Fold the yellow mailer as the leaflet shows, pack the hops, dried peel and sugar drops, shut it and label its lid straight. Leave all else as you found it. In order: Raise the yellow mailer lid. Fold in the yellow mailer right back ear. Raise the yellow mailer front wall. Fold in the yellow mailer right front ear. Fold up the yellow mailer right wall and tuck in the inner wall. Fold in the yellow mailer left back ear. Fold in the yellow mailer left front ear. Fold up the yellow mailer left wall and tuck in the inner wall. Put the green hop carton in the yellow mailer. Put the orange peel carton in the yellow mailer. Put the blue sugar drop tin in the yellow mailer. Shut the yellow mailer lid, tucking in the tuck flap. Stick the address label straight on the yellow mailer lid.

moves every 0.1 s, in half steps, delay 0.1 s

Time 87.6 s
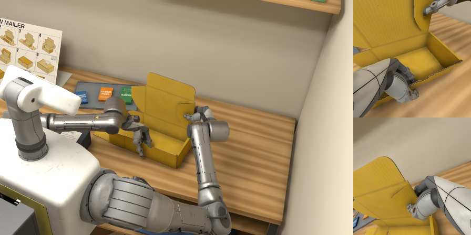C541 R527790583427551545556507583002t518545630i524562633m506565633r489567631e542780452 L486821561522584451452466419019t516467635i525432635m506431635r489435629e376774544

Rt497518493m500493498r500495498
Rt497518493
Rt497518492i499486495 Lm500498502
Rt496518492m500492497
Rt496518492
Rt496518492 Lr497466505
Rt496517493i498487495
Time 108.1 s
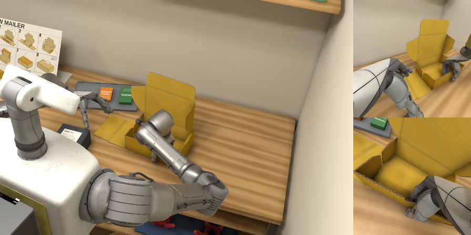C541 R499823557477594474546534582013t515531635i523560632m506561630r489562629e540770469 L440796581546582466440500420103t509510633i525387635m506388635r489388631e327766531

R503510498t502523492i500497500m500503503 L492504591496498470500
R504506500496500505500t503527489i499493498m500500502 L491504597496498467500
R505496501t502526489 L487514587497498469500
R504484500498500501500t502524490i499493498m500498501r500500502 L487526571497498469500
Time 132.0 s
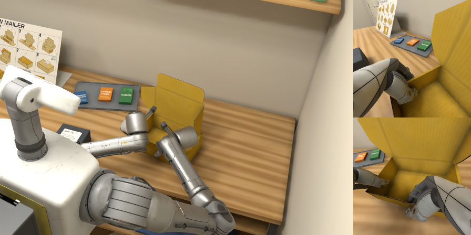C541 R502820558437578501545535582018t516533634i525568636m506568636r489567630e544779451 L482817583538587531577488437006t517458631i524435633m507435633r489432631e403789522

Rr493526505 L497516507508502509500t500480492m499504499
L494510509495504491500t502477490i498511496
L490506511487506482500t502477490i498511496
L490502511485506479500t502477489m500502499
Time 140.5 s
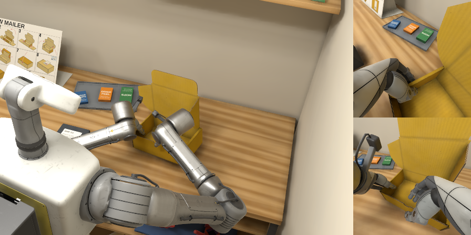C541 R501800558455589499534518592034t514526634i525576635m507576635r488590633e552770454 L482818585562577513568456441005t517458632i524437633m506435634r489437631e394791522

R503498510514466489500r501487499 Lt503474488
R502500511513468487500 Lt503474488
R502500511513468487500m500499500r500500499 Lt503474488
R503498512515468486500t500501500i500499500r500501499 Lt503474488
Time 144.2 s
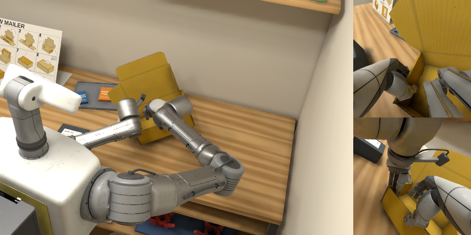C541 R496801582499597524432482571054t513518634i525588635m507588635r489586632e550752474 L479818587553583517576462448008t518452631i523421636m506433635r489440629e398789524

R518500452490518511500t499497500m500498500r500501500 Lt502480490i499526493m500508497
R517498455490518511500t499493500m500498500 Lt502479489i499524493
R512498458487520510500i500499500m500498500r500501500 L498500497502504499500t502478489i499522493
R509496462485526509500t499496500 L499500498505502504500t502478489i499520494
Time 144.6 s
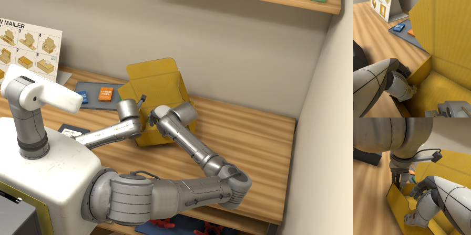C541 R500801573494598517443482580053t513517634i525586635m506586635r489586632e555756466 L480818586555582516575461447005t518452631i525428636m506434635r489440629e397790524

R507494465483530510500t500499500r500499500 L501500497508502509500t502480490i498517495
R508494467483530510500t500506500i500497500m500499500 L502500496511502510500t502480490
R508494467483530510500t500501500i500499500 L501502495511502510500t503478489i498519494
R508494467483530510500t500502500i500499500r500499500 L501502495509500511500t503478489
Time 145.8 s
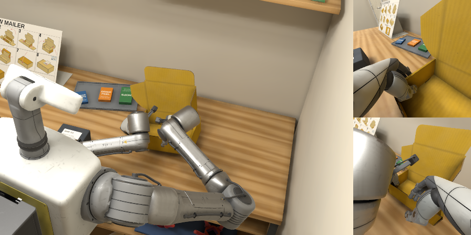C541 R505797556469595495506508600038t514525634i525578635m506580635r489579631e557764454 L482818585537588531579488440004t518452631i525428636m506434635r489440629e402788524

R507492489486530516500t500500501i500499500m500498500r500499500 L501508495510502508500
R505494490487528517500t500501500 L500508496510502508500t504478489i497519494
R505498492487528517500r500498500 L500508496510502508500
R504502495486528516500t500501500i500499500m500499500r500499500
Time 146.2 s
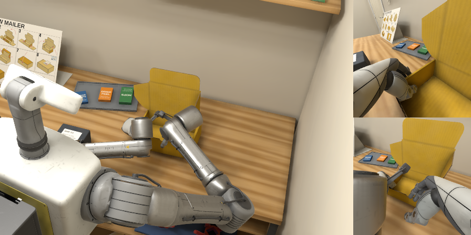C541 R506796553456590494526519595039t514523634i525578636m506578635r489579631e556766452 L482819584531587537579498438004t518452631i524428636m506434635r489440629e404787525

R502502499486528516500t500502500i500498500m500498500r500498500
R497504499486528516500t500505499i500497499
R497504499489524513500t500501500i500499500m500499500r499500500
R498502501495514508500r499500500
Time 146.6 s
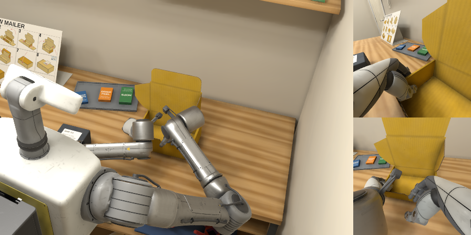C541 R506797553444583495541532585034t515526634i525576635m506577635r489577631e554768452 L482819584530587539579501438004t518452631i524428636m506434635r489440629e404787525

R500500500498504501500t500499500m500499500
Rr500499500
hold
Ri500499500
hold
R496496498
hold
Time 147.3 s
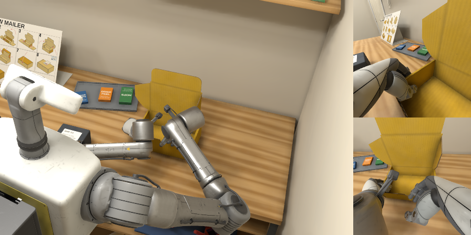C541 R507797553443582496544534583034t514526634i525576635m506576635r488576631e554769451 L482819584530587539579501438004t518452631i524428636m506434635r489440629e404787525

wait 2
Rt500501500i500503500m500501500 Lt505477488m500507498
Rt503516500i501516501m500511503r500503501
Rt507538495i503550492m500534504r499517503
Rt512561481i503562481m499567492r497549496
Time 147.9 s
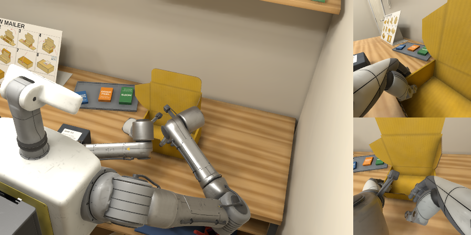C541 R507797553443582496544534583034t515528634i525580636m506578636r488577631e554769451 L482819584530587539579501438004t519451631i524428636m506434635r489440629e404787525

Rt514565466i503558470m498569480r494565483
Rt510545471i501531479m498548477r494558474
Rt505521483m499521484r495538475 Lt505478489m500508497
Rt501504496m500507494r497516486 Lt505477488
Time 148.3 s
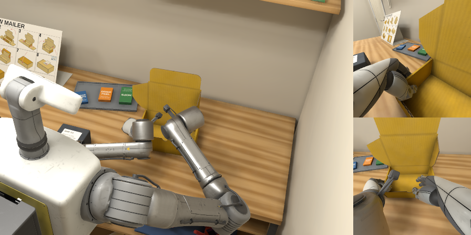C541 R506796553443582496544534583037t529598608i529649611m505653622r484638621e554769451 L482819584530587539579501438004t518452631i523428636m506434635r489440629e404787525

Rt500499500i501493506m500486510r500498502
Rt499494501i502487511m500425518r502453524
Rt498489501i503476518m501388483r506401506
Rt498487499i502479514m501405445r508395457
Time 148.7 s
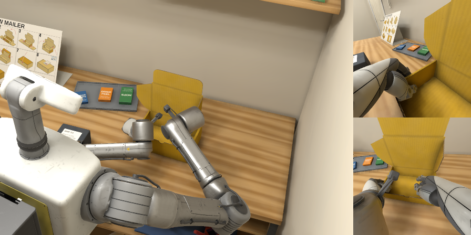C541 R506797553443582496544534583023t530601603i529645615m505636631r482643617e554769451 L482819584530587539578501438004t519451631i524429636m506434635r489439630e404787525

Rt498487502m501456436r506434436
Rt499493500i500489505
Rt500497499
Rt500499498m500501496r500501494
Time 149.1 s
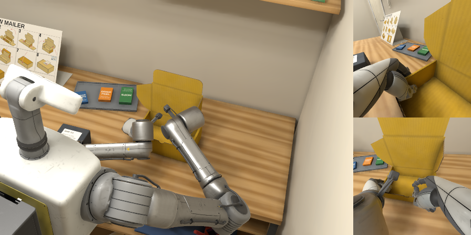C541 R506797553443582496544534583000t527588603i531623629m505543573r489540570e554769451 L482819584530587539578501438004t519451631i524429636m506434635r489439630e404787525

R501484506496498498500t500499499r500501496
R508450525488490488500t500499501
R516420542479482480500t500498501
R518406550475478478500
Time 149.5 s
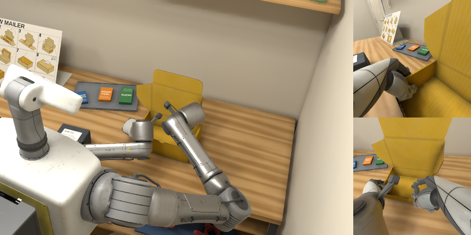C541 R508793555445583492542536583000t527586602i531619631m505544570r489541564e554765456 L482819584530587539578501438004t519451631i524429636m506434635r489439630e404787525

R518404550475478478500t500499500
R518404550477478477500
R514410550478478476500
R506426548481478476500
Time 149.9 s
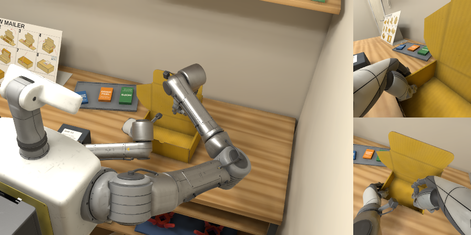C541 R513773564462587469536545582000t527585602i531619631m505544570r489541563e552742478 L482819584530587539578501438004t519451631i524429636m506434635r489439630e404787525

R492456540489476478500
R468506529504474484500 Lt506478488
R451548520518474487500 Lt506478488
R444570515523474488500e488542496 Lt506478488
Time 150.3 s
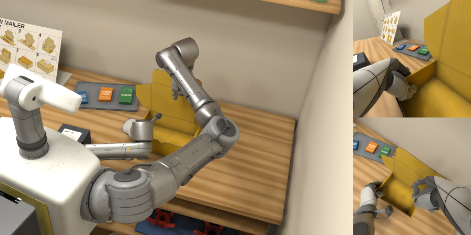C541 R512765573482588457528547584000t527585602i531619631m505544570r489541563e544730491 L482819584530587539578501438004t519451631i524429636m506434635r489439630e404787525

R441574515524474490500 Lt506478488
R441574515524474493500 Lt506478488
R440574517524472493500 Lt506478488
R441574519524472493500 Lt506478488
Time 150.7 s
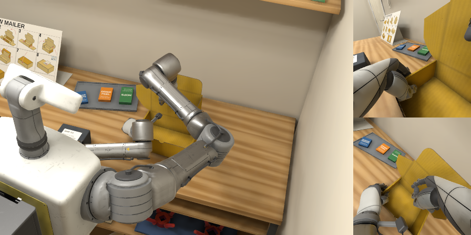C541 R501780577496595469513531594000t527585602i531619631m505544570r489541563e541738490 L482819584530587539578501438004t519451631i524429636m506434635r489439630e404787525

R445576517521474492500 Lt506478488
R451580516519478493500 Lt506478488
R462572511516484495500 Lt506478488
R480540505 Lt507478488r500502499
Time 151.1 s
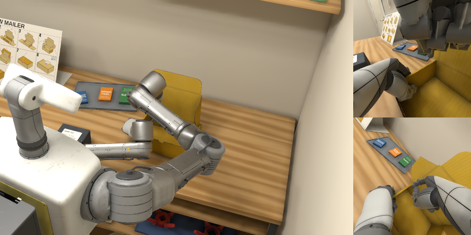C541 R491796582506598483497517598000t527585602i531619631m505544570r489541563e535748490 L482819584530587539578501438004t519451631i524429636m506434635r489439630e404787525

R493512500 Lt507478488
Lt507478488
Lt507478488
Lt507478488
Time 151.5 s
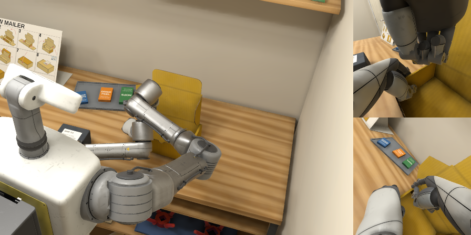C541 R488801583508599487493513599000t527585602i531619631m505544570r489541563e534752489 L482819584530587539578501438004t519451631i524429636m506434635r489439629e404787525

Lt507478488
R499500498 Lt507478488
Lt507478488
R502500499 Lt507478488
Lt507478488
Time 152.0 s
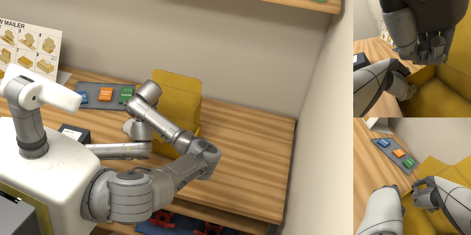C541 R488801583508599487494513599000t527585602i531619631m505544570r489541563e534752489 L482819584530587539578501438004t519451631i524429636m506434635r489439629e404787525

Lt507478488
Re502494503 Lt507480490i498518494m500507497
R497498499e515464510 Lt506485493i499515495m500506498r500501500
Re524426520 Lt506488495i499512496m500505499
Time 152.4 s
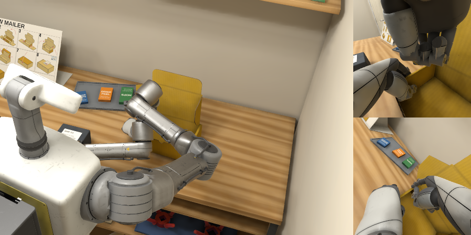C541 R489801583508599487494513599000t527585602i531619631m505544570r489541563e534752489 L482819584530587539578501438004t519451631i524429636m506434635r489439629e404787525

Re524404525 Lt506490496i500511497m500504499r500500501
R499498498e517398525 Lt506491496i500509497m500503499
R499498498501500502500e508394525 Lt506492497i500508498
Re494396529 Lt506493498m500502500r500502499
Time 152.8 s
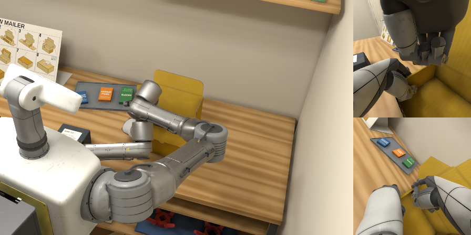C541 R488801583508599487493513599000t527585602i531619631m505544570r489541563e539734493 L482819584530587539578501438005t518452631i524429636m506434635r489438630e404787525

Re485400525 Lt505494498
Re471402529 Lt505494498
Re461408528 Lt505493497r500501500e502498499
Re453414526 Lt505493497i499507498
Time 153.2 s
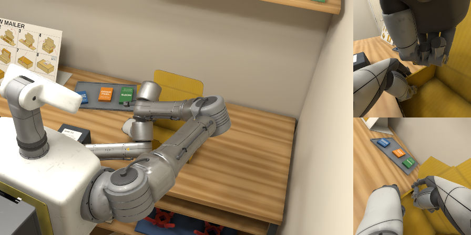C541 R489801583508599488493513599000t527585602i531619631m505544570r489541563e537712499 L482819584530587539578501438005t518453631i524429636m506434635r489439630e404787525

Re445420524 Lt505493498
Re436426525 Lt505494498
Re430436524 Lt505493498
Re426446521 Lt505493497
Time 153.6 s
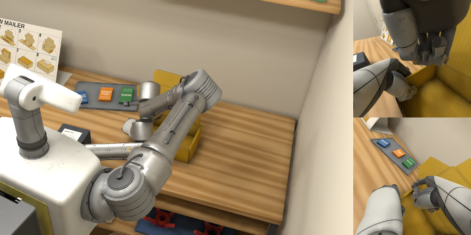C541 R489801583507599488493513599000t527585602i531619631m505544570r489541563e526694504 L482819584530587539578501438005t518453631i524429636m506434635r489439630e404787525

Re430456516 Lt505493498
R504500495 Lt505493498
R510502494 Lt505494498r500502499
R511508491 Lt505493497
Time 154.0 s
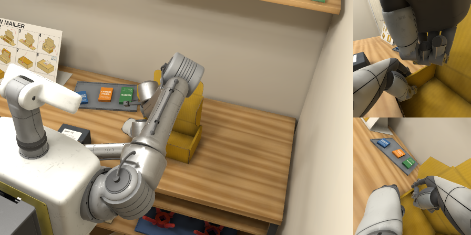C541 R489801583508599488493513599000t527585602i531619631m505544570r489541563e515685507 L482819584530587539578500438006t518454632i524429636m506434635r489439630e404787525

R504510495 Lt505493497
R499514498 Lt505493498m500502499r500501500
R499514498 Lt505493498
R500516496 Lt505493498
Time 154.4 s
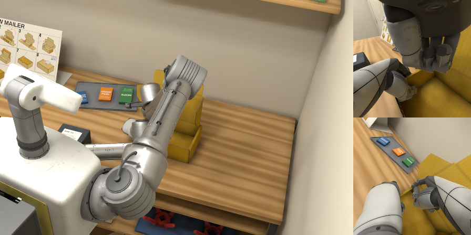C541 R490803582507599488493513599000t527585602i531619631m505544570r489541563e517687506 L482819584530587539578500438005t518453631i524429636m506434635r489439630e404787525

R501520495e486514508 Lt505493498i500506499
R502520496i499498501e478512511 L499504498t505493498r500502499
Re482510509 Lt505493497
R501516495i498498501 Lt505493497i499507498
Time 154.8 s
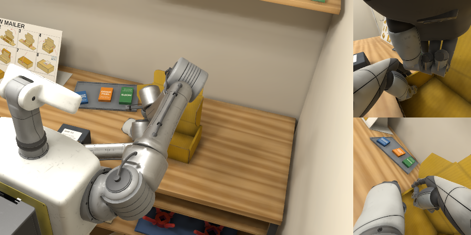C541 R490805582507599490493510599000t527585602i532620630m505544570r489541563e518689507 L482819584530587539578500438006t518453632i525429636m506433635r489439630e404787525

Lt505494497
Ri497495502 Lt505494497
Ri496495503 Lt505493498r500501500
Ri496494503 Lt505493498
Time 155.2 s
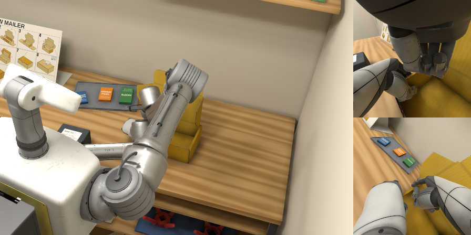C541 R489806583507599490492511599000t527585602i533622629m505544570r489541563e518690507 L482819584530587539578500438006t518454631i524429636m506434635r489440630e404787525

R501496495490502495500i495493503e441476515 Lt505493498
R499478498480502491500i495492503e378446523 Lt505493498r500502499
R498462508480504486500e358446521 Lt505492497i500504499
R497464507484504486500i497494502e400472512 Lt505492497
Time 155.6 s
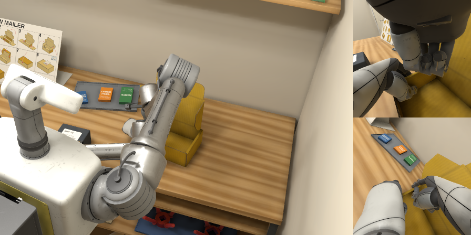C541 R490805582509598483493518598000t527585602i531619631m505544570r489541563e508685509 L482819584530587539578501438005t518454632i524431635m506434635r489438630e404787524

R498476497486502488500i500499500e466500506 Lt505492497
R500486493488500491500i502503499e513512502 Lt505492497r500502499
R503492493492500495500e517512501 Lt505492497
Ri502503499 Lt505492497
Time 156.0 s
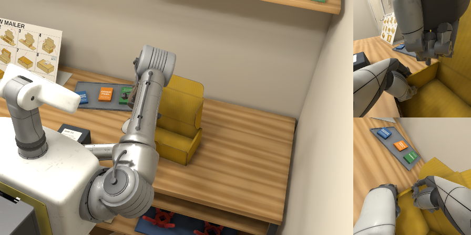C541 R490799583516595473496528596000t527585602i529615632m505544570r489541563e497681510 L482819584530587539578500438005t518454632i524430635m506434635r489439630e404787524

Lt505493497
Lt505493497r500502499
R501504497 Lt505493497
R502510496e514520503 Lt505492498
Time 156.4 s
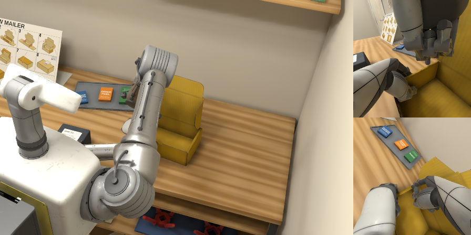C541 R490798583517594472496529596000t527585602i531618631m505544570r489541563e497681510 L482819584530587539578500438005t518454631i524430636m506434635r489439630e404787524

R501514497e520524502 Lt505492498
R501514497e520524502 Lt505492498r500501500
R502514496e518524503 Lt505493497
R502520496e518528503 Lt504493497
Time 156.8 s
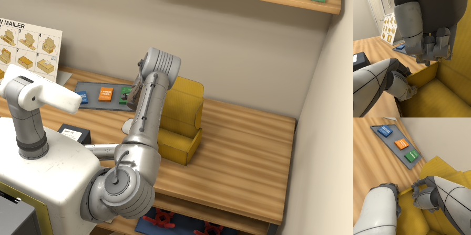C541 R490800583517595473496528596000t527585602i532618631m505544570r489541563e499683510 L482819584530587539578500438005t518454632i524430636m506434635r489438630e404787525

R502520496e520528502 Lt504493497r500502499
R502526492i499501500e521534504 Lt504493497
R504526491i499502499 Lt504493497
Lt504493497m500502500
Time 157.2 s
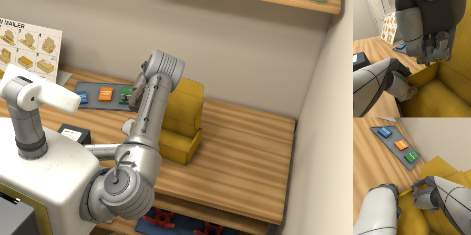C541 R490801584516596475496526596000t527585602i531617632m505544570r489541563e502685510 L482819584530587539578500438005t518454632i524430636m506434635r489438630e404787524

Ri500503499 Lt504493498
R505524492i500502500 Lt504493498
Lt504493497
Ri501503499 Lt504493497
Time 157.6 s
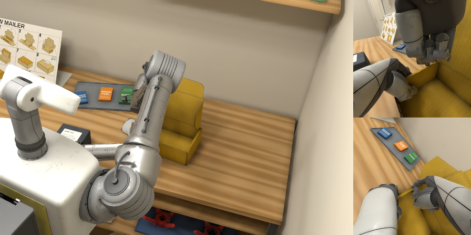C541 R490802584515596476495525597000t527585602i530616632m505544570r489541563e502685510 L482819584530587539578500438005t518454632i524430636m506433636r489438630e404787525

R504514491i501505498e515526502 Lt504493497
R501500495i501506498e528524500 Lt504493497
R505490492i501504499e534520498 Lt504493497
R509484488i501504499e529506494 Lt504493498
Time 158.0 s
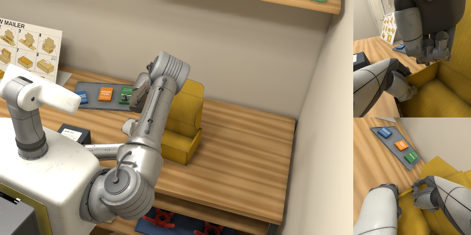C541 R490801584516595474495527596000t527585602i531620630m505544570r489541563e505686510 L482819584530587539578500438005t518454631i524430636m506434636r489438630e404787525

R506484487i500501500e517498494 Lt504493498r500501500
R502490492i499499500 Lt504493498
Ri499497501 Lt504492497
Lt504493497r500502499
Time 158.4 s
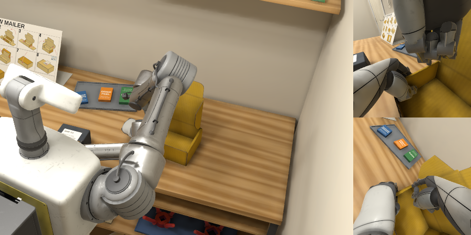C541 R491799582517595472496529596000t527585602i531621630m505544570r489541563e509685508 L482819584530587539578500438005t518454632i524430636m506433636r489438630e404787525

Lt504493497
R501502497 Lt504493497
R504508495e513518499 Lt504493498
R503512493e521526499 Lt504493498r500501500
R505514492e522530501 Lt504493498
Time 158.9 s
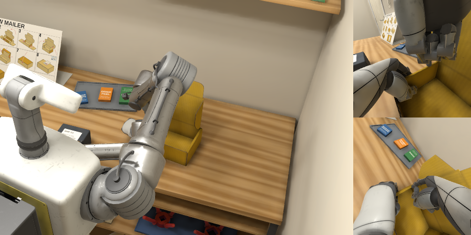C541 R491799582517595472496529596000t527585602i531619631m505544570r489541563e510686508 L482819584530587539578500438005t518454631i524430636m506433636r489438630e404787524

R505518492e519530500 Lt504492497m500503499
R504522491e514530501 Lt504493497r500502499
R505528490e513534502 Lt504493497
R505530490e513538502 Lt504493497
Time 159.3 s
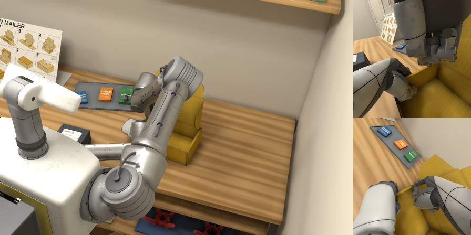C541 R491800582516595475496526596000t527585602i531619631m505544570r489541563e514689508 L482819584530587539578500438006t518454632i525430636m506433636r489438630e404787524

R505530490i501499500 Lt505492497
Lt505492497r500501500
R505526490 Lt505492497
Ri502498501 Lt505492497
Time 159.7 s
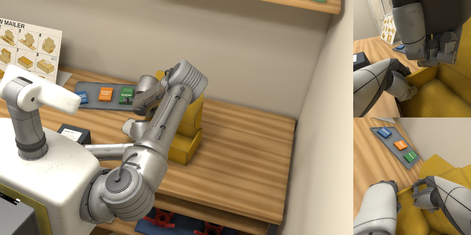C541 R491801582515596477495524597000t527585602i530619630m505544570r489541563e518691507 L482819584530587539578501438006t518454632i525430636m506434636r489438630e404787525

Ri502499501 Lt505491497i499505499
R505496492486508499500 Lt506481492i499509498m499505498r500502499
R506456494483516503500i502497502 Lt507475487i498513496m499507497r500503499
R517422490485522507500i501496502 Lt507478489i499511497
